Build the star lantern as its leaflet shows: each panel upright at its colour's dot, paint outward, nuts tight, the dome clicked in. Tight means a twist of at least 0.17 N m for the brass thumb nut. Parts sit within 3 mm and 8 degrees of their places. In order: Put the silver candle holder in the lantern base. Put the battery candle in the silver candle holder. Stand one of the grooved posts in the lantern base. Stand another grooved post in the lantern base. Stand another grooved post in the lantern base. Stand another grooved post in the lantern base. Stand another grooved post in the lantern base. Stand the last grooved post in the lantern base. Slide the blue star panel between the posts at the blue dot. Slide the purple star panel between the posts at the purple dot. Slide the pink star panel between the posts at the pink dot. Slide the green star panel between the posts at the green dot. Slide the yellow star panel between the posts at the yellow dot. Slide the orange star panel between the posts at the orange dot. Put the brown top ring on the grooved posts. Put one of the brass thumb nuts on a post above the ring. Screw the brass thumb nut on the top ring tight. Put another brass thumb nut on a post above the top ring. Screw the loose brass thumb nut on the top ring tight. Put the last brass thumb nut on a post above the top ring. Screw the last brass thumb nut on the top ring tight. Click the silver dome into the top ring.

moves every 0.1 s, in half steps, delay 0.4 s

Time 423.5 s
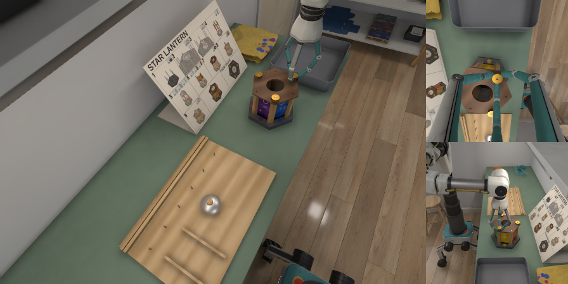C558 R554638397500600500539500408019t500485699i514508699m485508699e635557358

R502498496500658498500
R500498496500658500500m513491495
R500498496500658500500
R500496496500650500500
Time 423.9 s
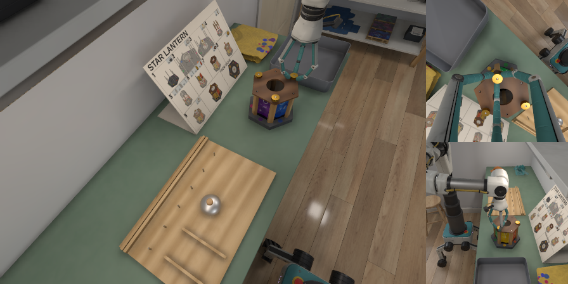C558 R555638397500600500453500412019t500485699i514508699m485508699e635556358

R500496496500608500500
R500498496500560500500
hold
hold
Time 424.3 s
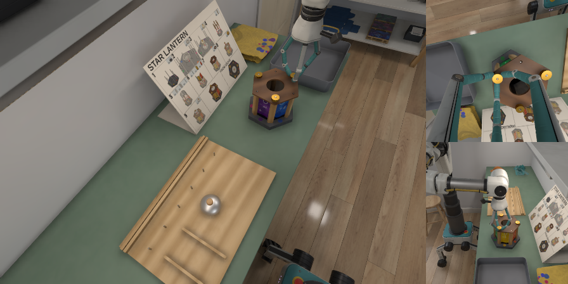C558 R555638397500600500402500481019t500485699i514509699m485508699e635556358

hold
Rt500506498i492495498m509494497
Rt500503499i496497499m504497499
R500496498500498500500t500501500i499500500m501500500
